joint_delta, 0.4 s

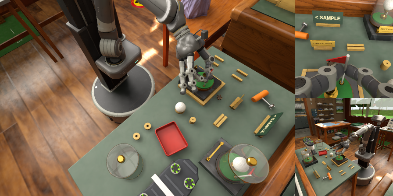R joints 61 -13 62 108 -19 28 107, 677 22 971, 82 -18 -55, -18 -98 6, 0, tips 0 -11 176, 30 94 176, 0 11 178, -30 106 172. Torso joints 395. Base. Camera 787 -382 1501, -37 31 -88, 74 66 -8

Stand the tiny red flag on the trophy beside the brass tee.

R500500500500500500500503t500497500i500500500m500503500r500501500 B500500500
